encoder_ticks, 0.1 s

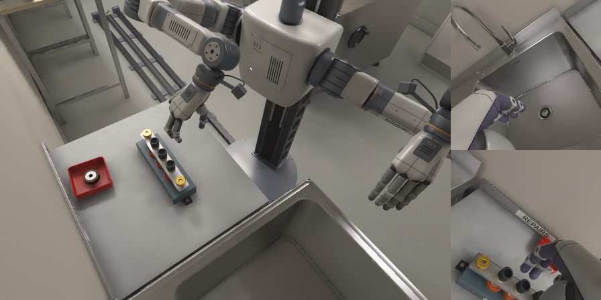R joints 116 14 -90 102 -101 97 -81, 504 24 1054, 0 0 -100, 98 -22 0, 60, tips 15 9 124, 24 85 125, 6 84 125, -10 40 66, -21 39 59. L joints -51 77 103 118 97 -103 16, 323 480 1110, 0 0 -100, -100 0 0, 96, tips 15 12 123, 21 -106 124, 4 -106 125, -13 -107 122, -28 -104 102. Torso joints 594. Base. Camera 833 411 1673, -46 -36 -81, -67 74 5
3364,2206,1019,3212,901,3150,1122,60,15,9,124,24,85,125,6,84,125,-10,40,66,-21,39,59,1465,2922,3224,3392,3150,872,2226,96,15,12,123,21,-106,124,4,-106,125,-13,-107,122,-28,-104,102,594,0,0,2048

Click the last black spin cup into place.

done
